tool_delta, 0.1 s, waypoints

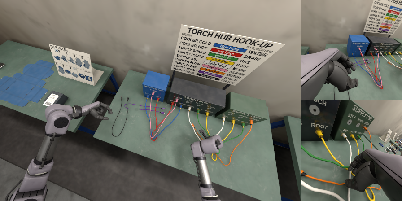R 408 815 93, 0 100 7, 97 -2 25, 24, tips 15 28 125, 22 66 125, 5 67 126, -11 40 66, -27 38 59. L -242 595 198, 63 72 -29, -27 -14 -95, 22, tips 15 -28 124, 22 -66 126, 5 -66 125, -11 -40 66, -27 -38 59. Base. Head 0 64. Camera 874, 0 90 44, 100 0 0

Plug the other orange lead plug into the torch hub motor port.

R559482487501500490499t500500500i500501500m500499500r500500500l500500499 L499500500501500499500t500500500i500500500r500500500l500500500 B500500500 E504500
